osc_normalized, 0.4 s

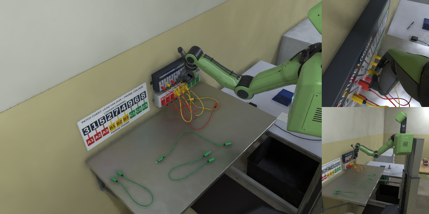R 658 -300 173, 56 32 -77, -28 -80 -54, 2, tips 19 35 106, 18 57 108, 6 45 62, -10 43 55. Base. Camera 213 813 1030, 35 -68 -65, -92 -39 -8

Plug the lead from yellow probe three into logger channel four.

[0.012, -0.009, -0.002, 0.000, 0.000, 0.000, 1.00, 0.000, 0.009, -0.010, 0.000, -0.006, -0.011, 0.000, 0.000, 0.006, 0.000, 0.000, 0.006, 0.000, 0.000, 0.000]
